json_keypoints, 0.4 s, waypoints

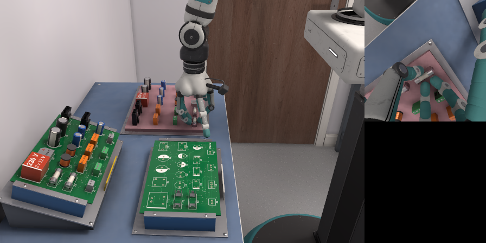R 469 -14 19, 0 3 -100, 100 0 0, 18, tips 0 -17 147, 112 -36 130, 10 14 147, -10 14 147, -113 -37 129. Base. Camera 455 846 516, 5 -86 -51, -100 -5 -1
{"arm": {"points": [469.9, -17.7, 138.9, 450.2, -14.3, 19.0, 488.7, -14.2, 18.9], "thumb": [0.0, -17.2, 146.8], "index": [112.2, -36.2, 129.6], "middle": [10.2, 13.6, 146.8], "ring": [-10.2, 14.2, 146.8], "little": [-112.8, -36.9, 128.9]}, "base": [0.0, 0.0, 0.000]}

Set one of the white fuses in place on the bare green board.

{"arm": {"points": [469.2, -18.3, 136.6, 453.5, -14.9, 16.7, 484.2, -14.8, 16.7], "thumb": [0.0, -12.2, 146.8], "index": [112.5, -36.2, 129.3], "middle": [7.2, 9.6, 146.8], "ring": [-7.2, 10.2, 146.8], "little": [-112.8, -37.1, 129.0]}, "base": [-0.1, -0.2, 0.000]}
